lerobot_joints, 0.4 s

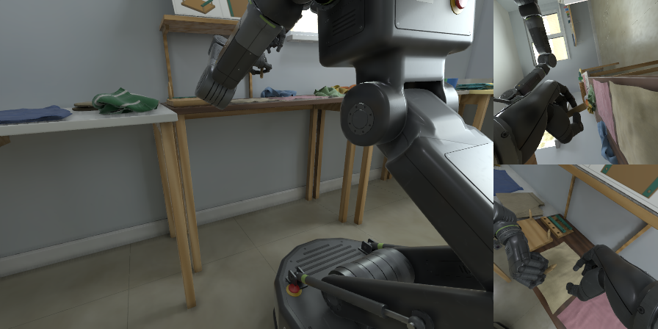R joints 98 28 -65 82 -97 74 -149, 597 -42 997, -15 27 -95, 89 46 -1, 16, tips 15 25 124, 15 69 126, 6 44 74, -10 40 66, -22 39 59. L joints 54 20 -24 86 98 -75 -118, 577 24 901, 59 -67 -44, 68 71 -17, 3, tips 17 -33 107, 19 -58 108, 6 -44 64, -10 -42 58, -21 -41 52. Torso joints 185. Base. Camera -374 532 848, 87 -38 -32, -41 -91 -3
{"right_j1.pos": 97.7, "right_j2.pos": 28.1, "right_j3.pos": -64.5, "right_j4.pos": 81.9, "right_j5.pos": -96.7, "right_j6.pos": 74.3, "right_j7.pos": -149.3, "right_grip.pos": 17, "right_thumb_x.pos": 14.8, "right_thumb_y.pos": 24.8, "right_thumb_z.pos": 124.2, "right_index_x.pos": 15.0, "right_index_y.pos": 68.5, "right_index_z.pos": 125.7, "right_middle_x.pos": 6.2, "right_middle_y.pos": 43.5, "right_middle_z.pos": 74.2, "right_ring_x.pos": -9.8, "right_ring_y.pos": 40.1, "right_ring_z.pos": 66.3, "right_little_x.pos": -21.5, "right_little_y.pos": 38.9, "right_little_z.pos": 59.5, "left_j1.pos": 53.7, "left_j2.pos": 19.9, "left_j3.pos": -23.8, "left_j4.pos": 86.5, "left_j5.pos": 98.1, "left_j6.pos": -74.6, "left_j7.pos": -118.1, "left_grip.pos": 3, "left_thumb_x.pos": 17.2, "left_thumb_y.pos": -33.4, "left_thumb_z.pos": 106.6, "left_index_x.pos": 18.7, "left_index_y.pos": -57.7, "left_index_z.pos": 107.7, "left_middle_x.pos": 6.2, "left_middle_y.pos": -44.3, "left_middle_z.pos": 64.2, "left_ring_x.pos": -9.7, "left_ring_y.pos": -41.7, "left_ring_z.pos": 57.5, "left_little_x.pos": -21.5, "left_little_y.pos": -40.7, "left_little_z.pos": 52.3, "t1.pos": 185.1, "forward.pos": 0.0, "left.pos": 0.0, "turn_left.pos": 0.0}

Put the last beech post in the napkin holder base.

{"right_j1.pos": 96.7, "right_j2.pos": 25.3, "right_j3.pos": -64.5, "right_j4.pos": 78.1, "right_j5.pos": -95.9, "right_j6.pos": 72.7, "right_j7.pos": -152.0, "right_grip.pos": 17, "right_thumb_x.pos": 14.7, "right_thumb_y.pos": 24.7, "right_thumb_z.pos": 124.3, "right_index_x.pos": 14.7, "right_index_y.pos": 68.9, "right_index_z.pos": 125.7, "right_middle_x.pos": 6.1, "right_middle_y.pos": 43.5, "right_middle_z.pos": 74.2, "right_ring_x.pos": -9.8, "right_ring_y.pos": 40.2, "right_ring_z.pos": 66.4, "right_little_x.pos": -21.4, "right_little_y.pos": 38.9, "right_little_z.pos": 59.5, "left_j1.pos": 59.7, "left_j2.pos": 15.2, "left_j3.pos": -25.6, "left_j4.pos": 73.0, "left_j5.pos": 101.8, "left_j6.pos": -83.5, "left_j7.pos": -137.3, "left_grip.pos": 1, "left_thumb_x.pos": 17.3, "left_thumb_y.pos": -36.6, "left_thumb_z.pos": 105.1, "left_index_x.pos": 19.3, "left_index_y.pos": -53.8, "left_index_z.pos": 105.7, "left_middle_x.pos": 6.3, "left_middle_y.pos": -44.4, "left_middle_z.pos": 64.2, "left_ring_x.pos": -9.8, "left_ring_y.pos": -41.9, "left_ring_z.pos": 57.3, "left_little_x.pos": -20.9, "left_little_y.pos": -40.3, "left_little_z.pos": 52.9, "t1.pos": 185.1, "forward.pos": 0.0, "left.pos": 0.0, "turn_left.pos": 0.0}
